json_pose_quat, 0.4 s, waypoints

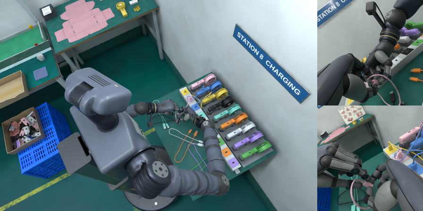R 370 73 92, -67 55 -51, 67 73 -10, 0, tips 18 37 106, 19 53 108, 7 45 63, -10 43 56, -22 42 51. L 366 77 122, 44 -22 -87, -81 33 -49, 8, tips 15 -30 125, 16 -63 125, 6 -43 74, -10 -41 66, -21 -39 60. Base. Camera 118 -368 1224, 15 44 -88, 82 -55 -14
{"right": {"position": [0.370, 0.073, 0.092], "rotation": [0.476, -0.338, -0.800, -0.140], "gripper": 0.000, "thumb": [0.018, 0.037, 0.106], "index": [0.019, 0.053, 0.108], "middle": [0.007, 0.045, 0.063], "ring": [-0.010, 0.043, 0.056], "little": [-0.022, 0.042, 0.051]}, "left": {"position": [0.366, 0.077, 0.122], "rotation": [0.126, -0.538, 0.804, -0.220], "gripper": 0.008, "thumb": [0.015, -0.030, 0.125], "index": [0.016, -0.063, 0.125], "middle": [0.006, -0.043, 0.074], "ring": [-0.010, -0.041, 0.066], "little": [-0.021, -0.039, 0.060]}, "base": [0.000, 0.000, 0.000]}

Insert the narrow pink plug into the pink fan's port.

{"right": {"position": [0.371, 0.073, 0.091], "rotation": [0.477, -0.338, -0.800, -0.140], "thumb": [0.020, 0.051, 0.099], "index": [0.022, 0.039, 0.097], "middle": [0.007, 0.045, 0.062], "ring": [-0.011, 0.042, 0.056]}, "left": {"position": [0.369, 0.074, 0.115], "rotation": [0.126, -0.537, 0.804, -0.220], "thumb": [0.015, -0.030, 0.124], "index": [0.015, -0.064, 0.125]}}
